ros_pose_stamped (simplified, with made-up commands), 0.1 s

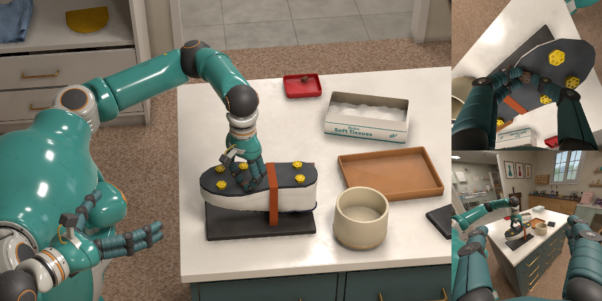R 282 -250 450, 54 84 -7, 84 -54 1, 126, tips 0 -75 146, 12 74 147, -12 74 147. L 442 165 159, 0 0 -100, -85 53 0, 13, tips 0 15 145, 12 -15 145, -12 -14 146. Base. Camera 603 -1137 1364, -12 75 -65, 99 12 -4
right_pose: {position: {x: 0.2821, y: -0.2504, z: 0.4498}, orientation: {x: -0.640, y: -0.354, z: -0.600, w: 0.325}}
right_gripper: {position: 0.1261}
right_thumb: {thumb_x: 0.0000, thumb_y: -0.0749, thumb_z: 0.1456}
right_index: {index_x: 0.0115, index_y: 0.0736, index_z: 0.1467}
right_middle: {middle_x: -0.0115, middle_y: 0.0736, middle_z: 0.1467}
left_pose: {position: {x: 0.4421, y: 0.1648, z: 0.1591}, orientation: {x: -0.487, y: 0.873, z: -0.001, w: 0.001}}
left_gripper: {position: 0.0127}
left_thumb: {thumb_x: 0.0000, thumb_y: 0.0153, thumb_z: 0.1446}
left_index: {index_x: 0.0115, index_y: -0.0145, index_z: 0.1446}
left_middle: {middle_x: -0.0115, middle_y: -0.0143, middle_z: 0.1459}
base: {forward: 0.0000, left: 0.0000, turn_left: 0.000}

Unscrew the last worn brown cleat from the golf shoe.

right_pose: {position: {x: 0.2826, y: -0.2505, z: 0.4500}, orientation: {x: -0.639, y: -0.354, z: -0.601, w: 0.325}}
left_pose: {position: {x: 0.4429, y: 0.1641, z: 0.1566}, orientation: {x: -0.614, y: 0.789, z: -0.001, w: 0.001}}
left_gripper: {position: 0.0001}
left_thumb: {thumb_x: 0.0000, thumb_y: -0.0032, thumb_z: 0.1370}
left_index: {index_x: 0.0115, index_y: -0.0072, index_z: 0.1421}
left_middle: {middle_x: -0.0115, middle_y: 0.0000, middle_z: 0.1402}
base: {forward: 0.0000, left: -0.0002, turn_left: 0.000}
